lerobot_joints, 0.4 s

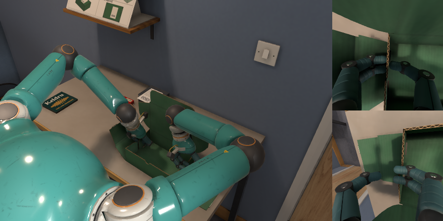R joints 107 49 -85 104 85 -96 -11, 472 -141 64, 0 -32 -95, 1 95 -32, 23, tips 0 -21 129, 12 20 131, -12 19 130. L joints 118 54 -108 119 -119 64 10, 500 119 32, 39 5 -92, 0 -100 -5, 4, tips 0 12 129, 12 -9 130, -12 -9 130. Torso joints 405. Base. Camera -147 -479 871, 64 47 -61, 60 -80 2
{"right_j1.pos": 106.7, "right_j2.pos": 48.6, "right_j3.pos": -84.6, "right_j4.pos": 103.6, "right_j5.pos": 84.6, "right_j6.pos": -96.0, "right_j7.pos": -11.0, "right_grip.pos": 19, "right_thumb_x.pos": 0.0, "right_thumb_y.pos": -21.2, "right_thumb_z.pos": 129.2, "right_index_x.pos": 11.5, "right_index_y.pos": 20.0, "right_index_z.pos": 130.5, "right_middle_x.pos": -11.5, "right_middle_y.pos": 18.7, "right_middle_z.pos": 129.9, "left_j1.pos": 117.6, "left_j2.pos": 53.9, "left_j3.pos": -107.8, "left_j4.pos": 118.7, "left_j5.pos": -119.4, "left_j6.pos": 64.1, "left_j7.pos": 10.5, "left_grip.pos": 3, "left_thumb_x.pos": 0.0, "left_thumb_y.pos": 11.8, "left_thumb_z.pos": 128.7, "left_index_x.pos": 11.5, "left_index_y.pos": -9.3, "left_index_z.pos": 130.3, "left_middle_x.pos": -11.5, "left_middle_y.pos": -9.0, "left_middle_z.pos": 130.2, "t1.pos": 404.7, "forward.pos": 0.0, "left.pos": 0.0, "turn_left.pos": 0.0}

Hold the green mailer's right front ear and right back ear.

{"right_j1.pos": 106.5, "right_j2.pos": 48.2, "right_j3.pos": -85.0, "right_j4.pos": 103.5, "right_j5.pos": 84.3, "right_j6.pos": -96.0, "right_j7.pos": -10.9, "right_grip.pos": 21, "right_thumb_x.pos": 0.0, "right_thumb_y.pos": -21.1, "right_thumb_z.pos": 129.2, "right_index_x.pos": 11.5, "right_index_y.pos": 24.6, "right_index_z.pos": 133.3, "right_middle_x.pos": -11.5, "right_middle_y.pos": 21.5, "right_middle_z.pos": 131.7, "left_j1.pos": 117.6, "left_j2.pos": 53.8, "left_j3.pos": -107.8, "left_j4.pos": 118.6, "left_j5.pos": -119.4, "left_j6.pos": 64.1, "left_j7.pos": 10.4, "left_grip.pos": 13, "left_thumb_x.pos": 0.0, "left_thumb_y.pos": 16.8, "left_thumb_z.pos": 128.7, "left_index_x.pos": 11.5, "left_index_y.pos": -16.1, "left_index_z.pos": 130.4, "left_middle_x.pos": -11.5, "left_middle_y.pos": -15.8, "left_middle_z.pos": 130.3, "t1.pos": 404.4, "forward.pos": 0.0, "left.pos": 0.0, "turn_left.pos": 0.0}
